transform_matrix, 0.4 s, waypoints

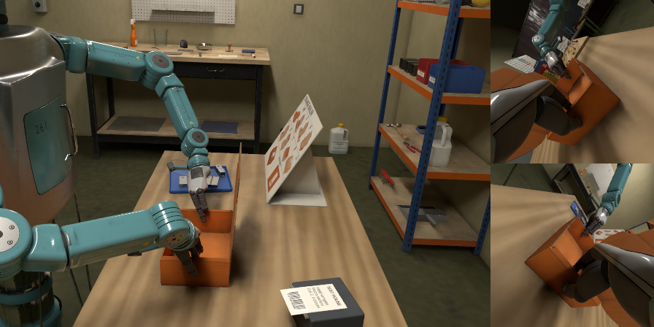R 488 -138 47, 25 9 -96, 3 99 10, 7, tips 16 31 123, 16 60 124, 6 44 65. L 483 90 51, 27 -23 -94, -5 97 -25, 0, tips 16 -35 124, 17 -53 126, 7 -45 62. Base. Camera 596 -995 657, 0 93 -38, 100 2 4
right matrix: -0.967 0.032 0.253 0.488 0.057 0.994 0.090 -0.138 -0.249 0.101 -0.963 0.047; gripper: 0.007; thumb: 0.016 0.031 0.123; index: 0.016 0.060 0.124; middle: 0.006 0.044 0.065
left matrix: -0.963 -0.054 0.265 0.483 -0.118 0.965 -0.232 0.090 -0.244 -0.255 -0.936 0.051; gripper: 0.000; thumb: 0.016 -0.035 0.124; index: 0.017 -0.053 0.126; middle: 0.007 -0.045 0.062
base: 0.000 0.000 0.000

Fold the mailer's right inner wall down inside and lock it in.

right matrix: -0.969 -0.008 0.246 0.484 0.056 0.966 0.253 -0.142 -0.239 0.259 -0.936 0.047; gripper: 0.001; thumb: 0.019 0.052 0.116; index: 0.018 0.043 0.117; middle: 0.006 0.044 0.067
left matrix: -0.963 -0.055 0.265 0.482 -0.119 0.965 -0.235 0.089 -0.243 -0.258 -0.935 0.051; thumb: 0.022 -0.065 0.111; index: 0.022 -0.025 0.112; middle: 0.007 -0.044 0.063
